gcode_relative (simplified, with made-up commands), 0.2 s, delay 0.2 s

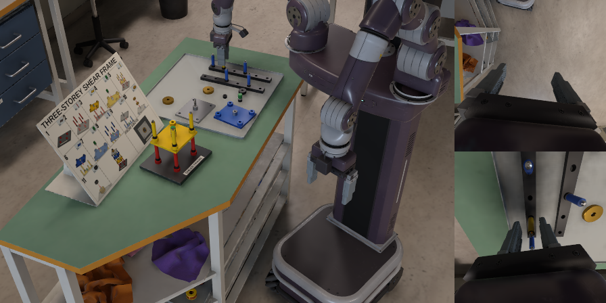R -4 -625 839, 0 0 -100, 87 49 0, 38. L 461 213 1035, 0 0 -100, 0 100 0, 94. Base. Camera 1354 778 2031, -53 -55 -65, -70 71 -2

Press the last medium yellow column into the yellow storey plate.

T1 G91 G1 X0.0 Y0.0 Z0.0 A0.0 B0.0 C0.0 S0.0
